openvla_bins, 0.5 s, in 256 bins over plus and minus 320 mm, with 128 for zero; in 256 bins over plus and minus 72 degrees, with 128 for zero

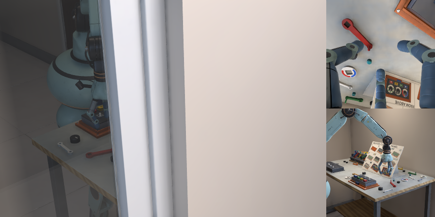R -181 38 1777, 4 89 45, 76 -32 56, 65, tips 0 -41 147, 35 20 147, -35 20 147. Base. Camera 905, -4 -90 -44

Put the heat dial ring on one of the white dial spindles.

154 153 90 128 127 128 117 128 128 128 128 128 128 128 128 128 128 128 128
